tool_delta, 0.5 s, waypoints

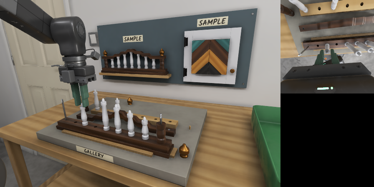R -204 185 532, 0 100 0, 90 0 -44, 22. Camera 327, -1 30 96, 100 5 0

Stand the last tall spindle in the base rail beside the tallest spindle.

R530493490500500500500
